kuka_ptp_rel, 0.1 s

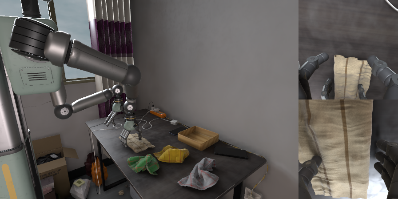R joints 69 -2 -111 67 -63 -12 -29, 467 46 752, 0 0 -100, -99 -16 0, 96, tips 0 -58 145, 23 56 146, 0 57 147, -23 56 147. L joints 0 -9 9 109 -27 -110 -155, 443 216 830, -1 0 -100, 99 15 -1, 69, tips 0 44 145, 23 -102 129, 0 -43 147, -23 -103 129. Torso joints 812. Base. Camera 146 -873 1255, 43 87 -23, 89 -45 -4

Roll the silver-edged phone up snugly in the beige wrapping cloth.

R: PTP_REL {A1 -0.14, A2 -0.07, A3 -0.10, A4 -0.30, A5 0.17, A6 0.03, A7 -0.20}
R: GRIP(96.6)
L: GRIP(69.4)
